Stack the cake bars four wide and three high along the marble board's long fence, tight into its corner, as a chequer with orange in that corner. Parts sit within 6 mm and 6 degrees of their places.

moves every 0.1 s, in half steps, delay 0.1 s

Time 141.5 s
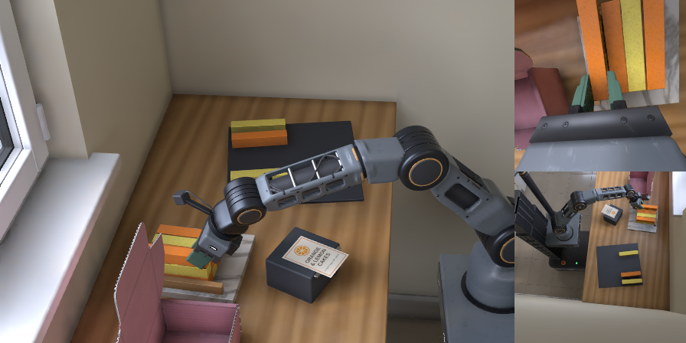C538 R450797567445583513524500597024e560746574

hold
hold
hold
hold
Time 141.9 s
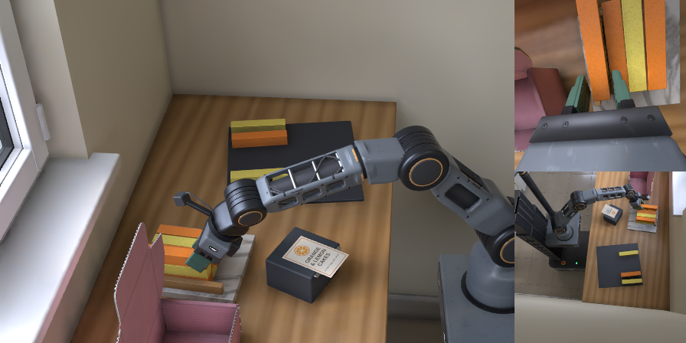C538 R450798567445582514524500597038e560746574

hold
hold
R523488494
R543480492
R546478500
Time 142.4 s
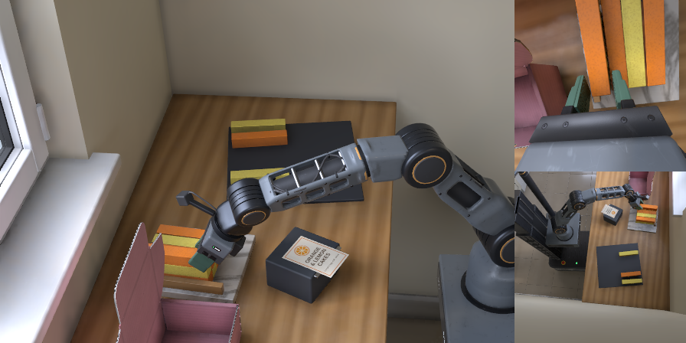C538 R455795566445582514524500597038e565743574

R538488517499498498500
R540494545
R547496572499496498500
R549500585501492497500
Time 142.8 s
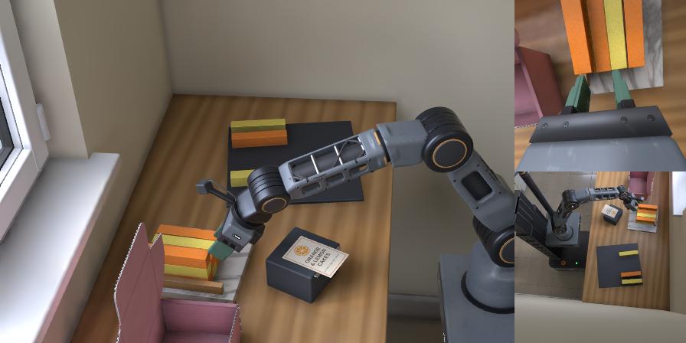C538 R464794575445583512522500598038e574736579

R548502588499492496500
R548502591499492496500
R546502589501492497500
R545504588499492498500
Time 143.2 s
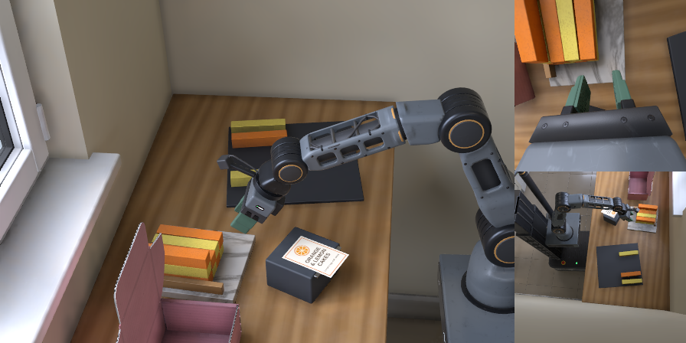C538 R475794595446584508515500599038e584732585

R545504590499490498500
R542508593502490499500
R537512593502490499500
R534514593500490500500
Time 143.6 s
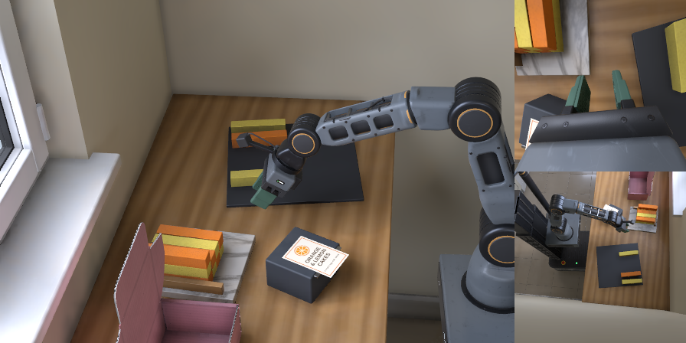C538 R484796615446584504508500600038e589730590

R536512592501490502500
R536514592501492502500
R535514594501492502500
R534516593501492502500
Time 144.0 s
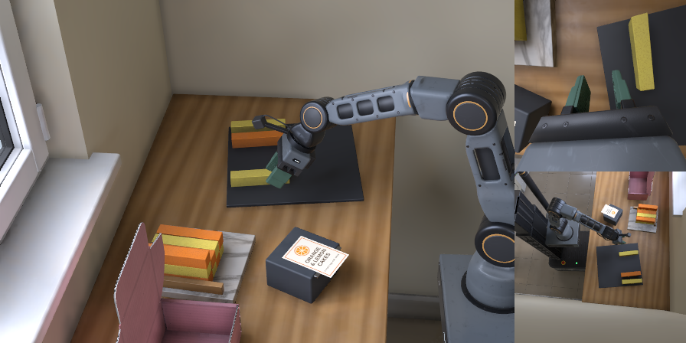C538 R492799636445583500501500600038e590730596

R531518588501494502500
R520518569501496502500
R511516548
R504508524500500500500
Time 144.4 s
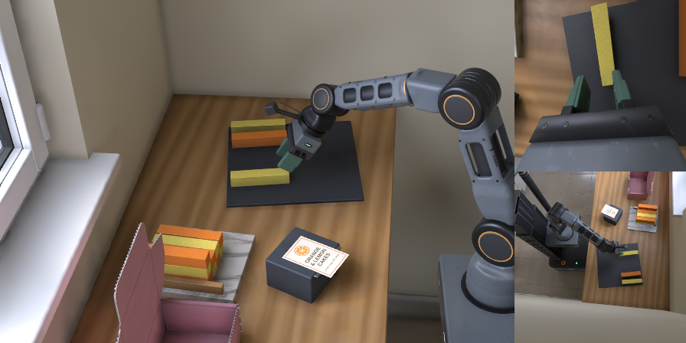C538 R497802651443582499497500600038e588732602

hold
R500500500
hold
R500502500
R494512499
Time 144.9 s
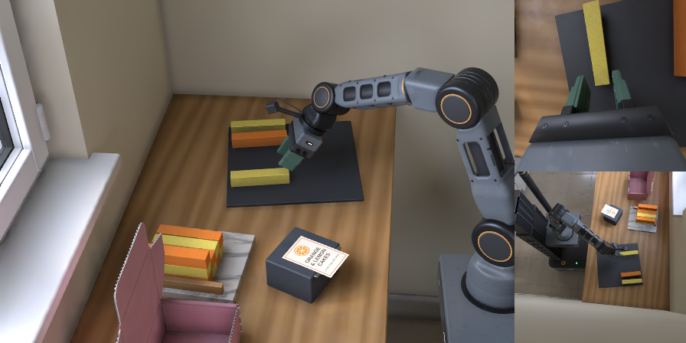C538 R497803652444583499498500600038e588733603

R487526499
R484538499
R486542500500500500497
R490534500
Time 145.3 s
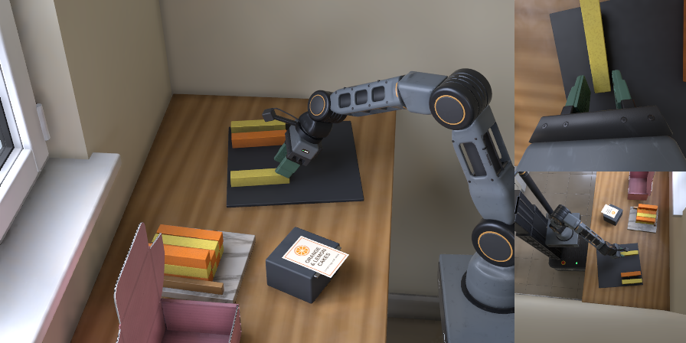C538 R495810652444583499497500600038e584735605

R494524499
R499512498
R500504500500500500497
hold
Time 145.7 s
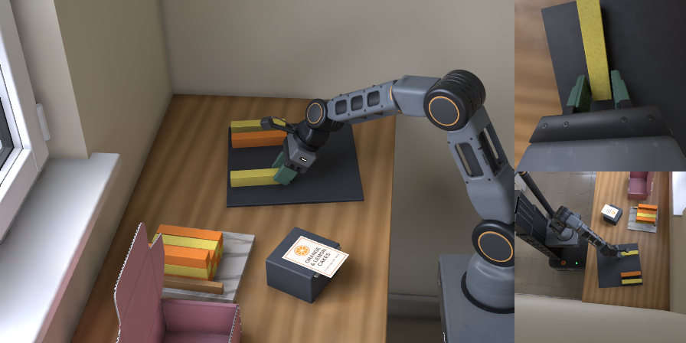C538 R494814652444583499497500600032e582735606

R500500500500500500497
hold
R500500500500500500497
hold
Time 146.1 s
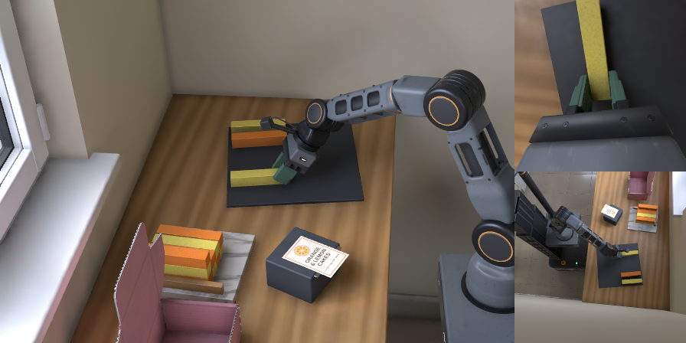C538 R494814652444583499497500600027e582735606

hold
R500500500499500498497
hold
hold
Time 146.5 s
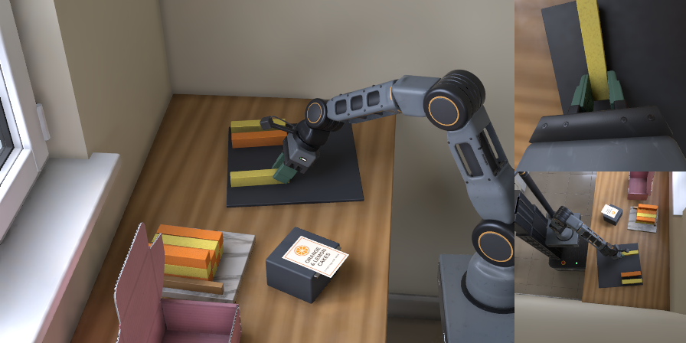C538 R494814652444583498497500600024e582736606

R503492501
R506480501
R510464500
R513454501
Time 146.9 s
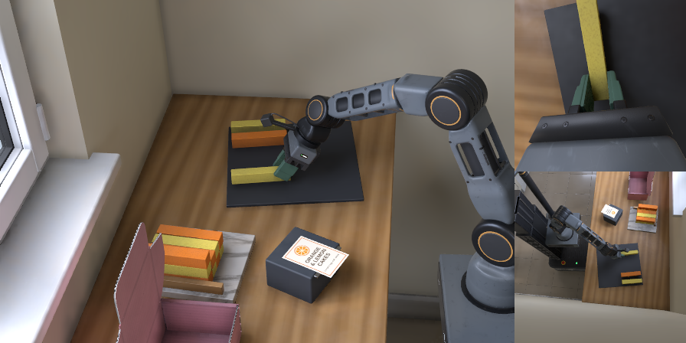C538 R495810652444583498497500600024e584734605

R513454501
R513466501
R509482499
hold
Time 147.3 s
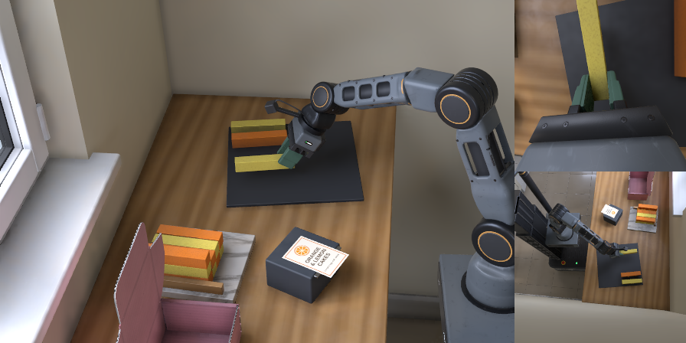C538 R498802652444583498497500600024e588732603

R500500500
hold
R498498497
R494488477501502502500
R490480454
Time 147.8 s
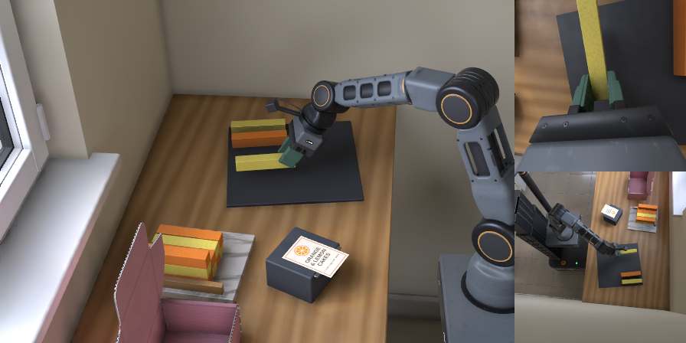C538 R497802651444583498498500600024e589732601

R482476428502504499500
R473478412501508497500
R470478407499510498500
R470480407499508498500
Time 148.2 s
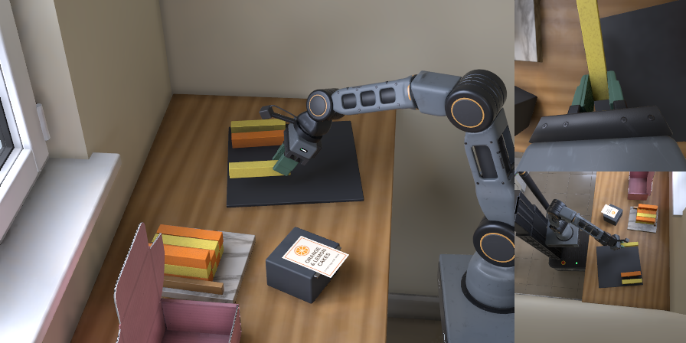C538 R493797634445583502502499600024e592730594

R469480405501510497500
R470480407499510498500
R472482420498510501500
R474486430500508500500
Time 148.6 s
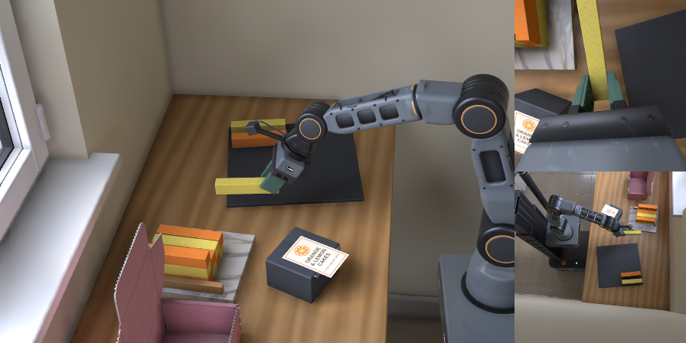C538 R486792614446584506510500600024e592729589

R469488422500508500500
R465488413499510503500
R461486408499510503500
R460486406499510503500
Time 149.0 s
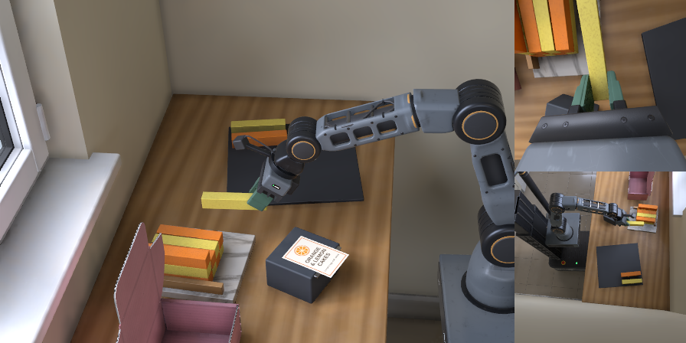C538 R479790596446584510517499599024e587730585

R460486409499510503500
R460488416499508503500
R465496434499504503500
R473502453
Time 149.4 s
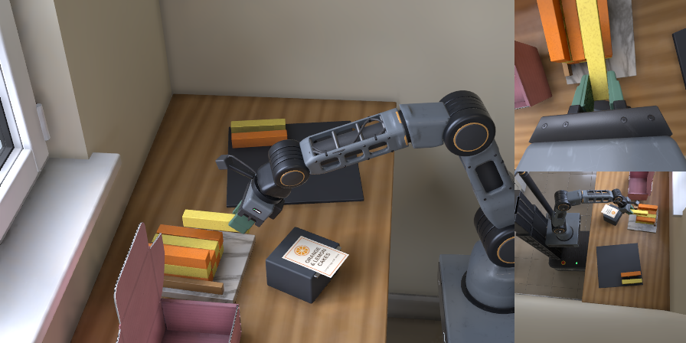C538 R470787577446583514523499597024e579734579

R486502476
R495500493
hold
hold
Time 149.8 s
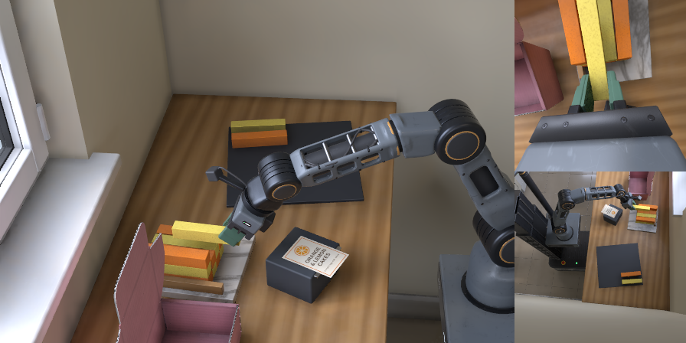C538 R467787572445583513524500597024e577735578

R494510502
R488522501
R486532497
R488534496
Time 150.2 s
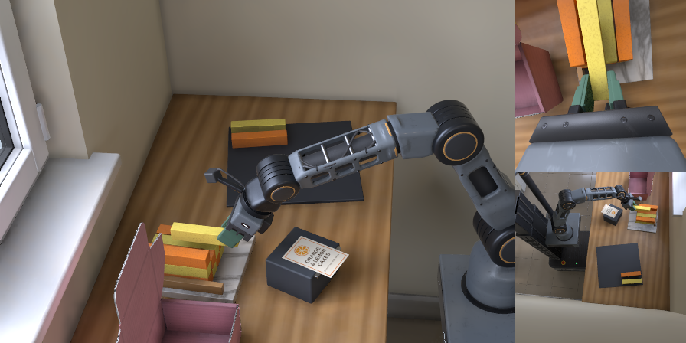C538 R465791573445583513523500597024e575736578

R489530495
R492524496
R495514496
R499508498500500500514
